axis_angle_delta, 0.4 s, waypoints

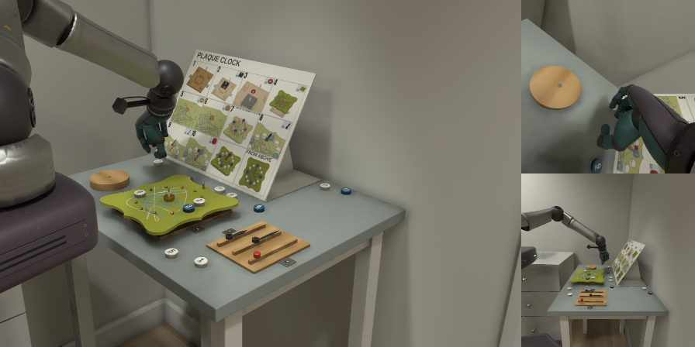R 600 298 51, 13 -7 -99, 30 95 -2, 21, tips 17 22 106, 17 72 108, 7 43 74, -10 40 66, -22 39 60. Base. Camera -263 -646 507, 75 55 -37, 59 -81 2

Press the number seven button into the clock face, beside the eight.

position: 5.7 4.7 -1.4; rotation: 0.00 -0.80 0.59 4.7; gripper: 2.0; thumb: 0.0 0.0 0.0; index: 0.0 0.0 0.0; middle: 0.0 0.0 0.0; ring: 0.0 0.0 0.0; little: 0.0 0.0 0.0
base: 0.0 0.0 0.0
